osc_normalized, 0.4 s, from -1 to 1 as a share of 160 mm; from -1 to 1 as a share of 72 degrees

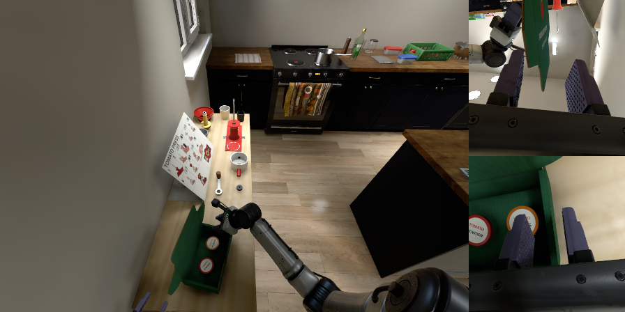R 499 -254 110, 57 35 -74, 52 -85 0, 34. L 433 53 172, 44 -85 -29, 89 38 24, 48. Base. Camera 217 -58 864, 49 -50 -72, -71 -70 0

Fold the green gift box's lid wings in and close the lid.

[0.000, 0.000, 0.000, 0.000, 0.000, 0.000, 0.28, 0.060, 0.051, -0.048, -0.103, 0.134, 0.099, 0.05, 0.000, 0.000, 0.000]
